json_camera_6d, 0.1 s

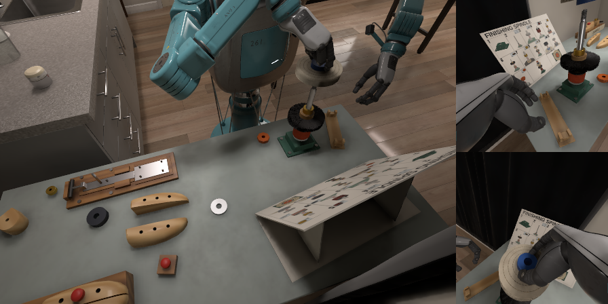R 224 -221 579, 46 37 81, 43 70 -56, 22, tips 15 21 124, 15 72 125, 6 45 63. L 428 -187 778, -41 55 73, 0 -80 60, 33, tips 15 -23 124, 23 -71 125, 7 -71 125. Base. Camera 661, -5 -60 -80
{"right": {"position": [0.224, -0.221, 0.579], "rotation": [0.776, -0.609, -0.165, 0.432, 0.704, -0.563], "gripper": 0.022, "thumb": [0.015, 0.021, 0.124], "index": [0.015, 0.072, 0.125], "middle": [0.006, 0.045, 0.063]}, "left": {"position": [0.428, -0.187, 0.778], "rotation": [-0.912, -0.250, -0.324, 0.004, -0.797, 0.605], "gripper": 0.033, "thumb": [0.015, -0.023, 0.124], "index": [0.023, -0.071, 0.125], "middle": [0.007, -0.071, 0.125]}, "base": [0.000, 0.000, 0.000]}

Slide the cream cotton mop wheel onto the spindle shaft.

{"right": {"position": [0.225, -0.219, 0.580], "rotation": [0.775, -0.609, -0.166, 0.433, 0.704, -0.563], "gripper": 0.008, "thumb": [0.016, 0.032, 0.122], "index": [0.016, 0.061, 0.124], "middle": [0.006, 0.045, 0.063]}, "left": {"position": [0.428, -0.187, 0.778], "rotation": [-0.912, -0.250, -0.324, 0.004, -0.797, 0.605], "gripper": 0.034, "thumb": [0.016, -0.024, 0.124], "index": [0.023, -0.071, 0.125], "middle": [0.007, -0.072, 0.125]}, "base": [0.000, 0.000, 0.000]}
